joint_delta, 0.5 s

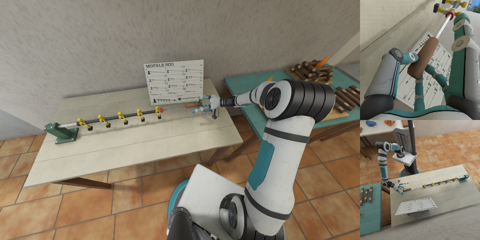R joints -16 40 102 -103 -68 80, 534 367 939, -18 89 -43, 55 45 70, 26, tips 0 -20 145, 94 -31 144, 8 18 144, -16 17 146, -89 -29 145. Torso joints 630. Base. Camera 7 218 1564, 48 26 -84, 48 -88 0

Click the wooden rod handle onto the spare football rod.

R507510485490490508485t500524484i500500500m490480488r517481486l500500500 B500500501
